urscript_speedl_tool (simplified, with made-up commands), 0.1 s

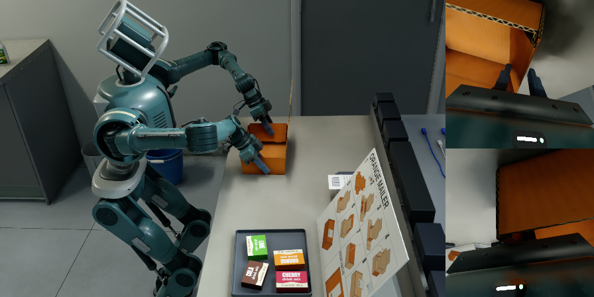R 69 976 1404, 56 83 -8, 15 -1 99, 13. L 108 948 1621, 44 87 -21, 21 13 97, 35. Base. Camera 1001, -5 53 85, 100 9 0

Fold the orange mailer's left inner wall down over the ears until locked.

right: speedl(in_tool([0.000, 0.000, 0.000, 0.00, 0.00, 0.00]), a=5)
right: rq_move(224)
left: speedl(in_tool([0.018, 0.025, 0.028, -0.31, -0.32, 0.00]), a=5)
left: rq_move(174)
set_base([0.000, 0.000, 0.00])
